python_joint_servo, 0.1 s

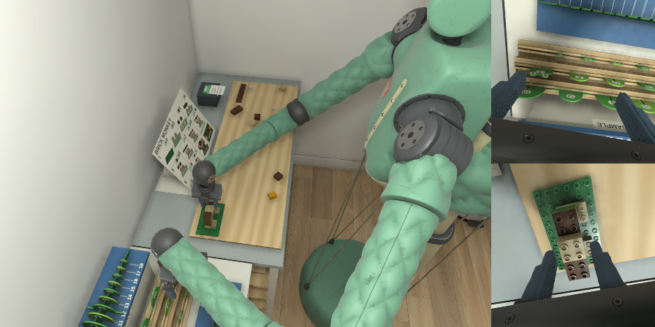R joints 37 8 -61 83 35 -95 -38, 701 130 878, 0 0 -100, -100 -10 0, 42. L joints 31 65 -44 106 67 -86 32, 670 495 1029, 0 0 -100, 0 100 0, 110. Torso joints 944. Base. Camera 358 891 2112, 16 -62 -77, -97 -23 -1
right.servo_j([0.644, 0.142, -1.066, 1.454, 0.619, -1.661, -0.659])
right.gripper.move(0.042)
left.servo_j([0.542, 1.142, -0.775, 1.846, 1.162, -1.495, 0.556])
left.gripper.move(0.110)
torso.move(0.944)
base.move(0.000, 0.000, 0.000)

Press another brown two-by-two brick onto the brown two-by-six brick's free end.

right.servo_j([0.644, 0.208, -1.038, 1.552, 0.651, -1.713, -0.659])
right.gripper.move(0.048)
left.servo_j([0.543, 1.141, -0.775, 1.846, 1.162, -1.496, 0.557])
